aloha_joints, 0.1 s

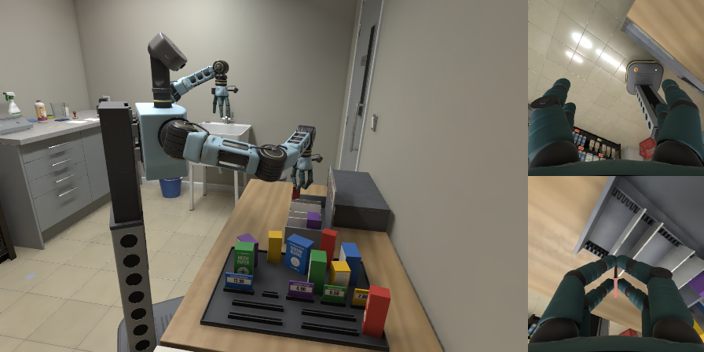R joints 74 30 -68 75 -107 100 -48, 560 -168 986, 0 0 -100, -1 -100 0, 0, tips 19 -6 131, 19 7 130, -19 8 131, -19 -9 131. L joints 144 73 -111 105 -67 115 -56, 381 360 1220, 0 0 -100, 0 -100 0, 112, tips 19 66 131, 19 -66 131, -19 -66 131, -19 66 131. Torso joints 734. Base. Camera -73 -1109 1431, 41 85 -34, 90 -42 4
[2.509, 1.274, -1.937, 1.832, -1.163, 2.016, -0.970, 1.00, 0.019, 0.066, 0.131, 0.019, -0.066, 0.131, -0.019, -0.066, 0.131, -0.019, 0.066, 0.131, 1.299, 0.517, -1.190, 1.313, -1.864, 1.740, -0.839, 0.00, 0.019, -0.006, 0.131, 0.019, 0.007, 0.130, -0.019, 0.008, 0.131, -0.019, -0.009, 0.131, 0.734, 0.000, 0.000, 0.000]

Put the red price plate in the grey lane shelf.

[2.509, 1.274, -1.937, 1.831, -1.163, 2.015, -0.970, 1.00, 0.019, 0.066, 0.131, 0.019, -0.066, 0.131, -0.019, -0.066, 0.131, -0.019, 0.066, 0.131, 1.273, 0.519, -1.210, 1.311, -1.884, 1.704, -0.876, 0.00, 0.019, -0.004, 0.131, 0.019, 0.003, 0.129, -0.019, 0.003, 0.129, -0.019, -0.004, 0.129, 0.734, 0.000, 0.000, 0.000]
